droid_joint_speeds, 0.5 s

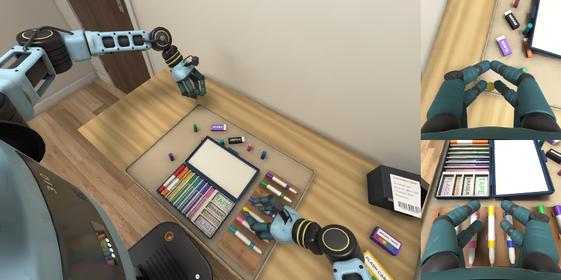R joints 63 63 -92 101 127 -51 2, 403 -142 840, -12 75 -66, 99 16 0, 30, tips 19 -23 131, 19 23 131, -19 23 131, -19 -23 131. L joints 77 63 -88 80 -63 59 -152, 559 289 906, 22 -53 -82, -93 -37 -1, 0, tips 19 6 130, 19 -7 131, -19 -13 131, -19 12 131. Torso joints 692. Base. Camera 225 -176 1431, 35 43 -83, 75 -67 -3

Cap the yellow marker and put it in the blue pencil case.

[-0.03, -0.04, 0.00, -0.06, 0.00, 0.00, -0.05, 0.82, 0.000, 0.010, 0.000, 0.000, -0.012, 0.000, 0.000, -0.010, 0.000, 0.000, 0.011, 0.000, 0.00, 0.00, 0.00, -0.01, 0.00, 0.01, -0.01, 1.00, 0.000, 0.000, 0.000, 0.000, 0.000, 0.000, 0.000, 0.000, 0.000, 0.000, 0.000, 0.000, 0.000, 0.000, 0.000, 0.000]
